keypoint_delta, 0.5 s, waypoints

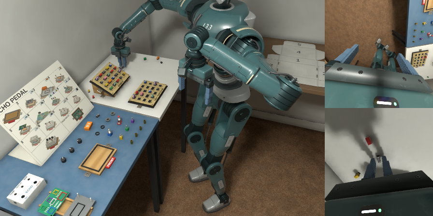R -291 944 1552, 0 100 0, 93 0 -37, 19. L 85 608 792, 0 100 -1, -69 0 73, 110. Base. Camera 1817, -3 65 76, 100 4 0

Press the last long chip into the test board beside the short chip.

R499506500501499500501500500 L500500500 B500500500
